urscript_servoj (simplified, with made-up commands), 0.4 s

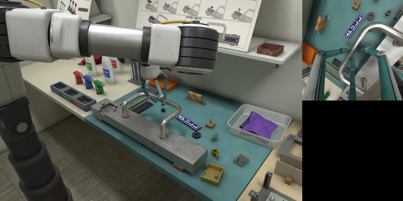R joints 77 53 -104 127 52 -74 -96, 515 -183 134, 27 -1 -96, -96 3 -27, 32, tips 0 -23 199, 20 12 200, -18 11 199. Torso joints 452. Base. Camera -146 -763 672, 61 59 -52, 66 -75 -8
servoj([1.3501, 0.9327, -1.8189, 2.2230, 0.9054, -1.2879, -1.6744])
rq_move(208)
set_thumb([0.000, -0.023, 0.199])
set_index([0.020, 0.012, 0.200])
set_middle([-0.018, 0.011, 0.199])
set_torso([0.452])
set_base([0.000, 0.000, 0.0000])

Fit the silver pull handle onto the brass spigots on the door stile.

rq_move(239)
set_thumb([0.000, -0.013, 0.196])
set_index([0.005, 0.003, 0.196])
set_middle([-0.004, 0.003, 0.196])
